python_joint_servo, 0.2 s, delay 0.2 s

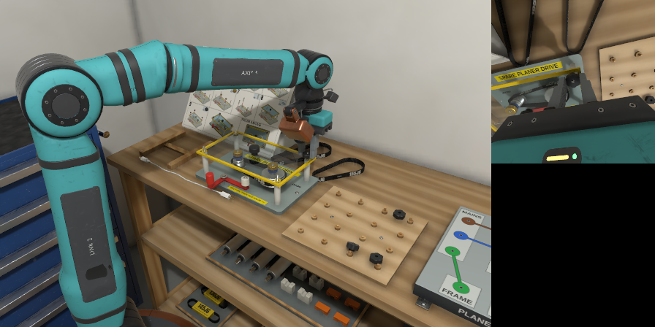R joints 30 -1 102 0 78 162, 568 -297 102, 0 -1 -100, -21 -98 1, 25. Camera -297 -589 612, 75 42 -51, 46 -89 -5
arm.servo_j([0.527, -0.011, 1.787, -0.008, 1.362, 2.826])
arm.gripper.move(0.025)

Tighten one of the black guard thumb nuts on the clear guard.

arm.servo_j([0.528, -0.010, 1.786, -0.002, 1.362, 2.820])
arm.gripper.move(0.000)
